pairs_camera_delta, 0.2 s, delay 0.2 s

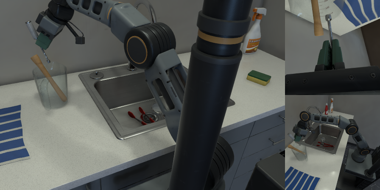R -334 -175 832, -59 67 44, -5 52 -85, 5. Camera 741, 5 -84 -54

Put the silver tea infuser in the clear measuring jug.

position x=-12 y=+10 z=+2 rotation rx=+0.7 ry=-1.1 rz=-0.4 grip=-1
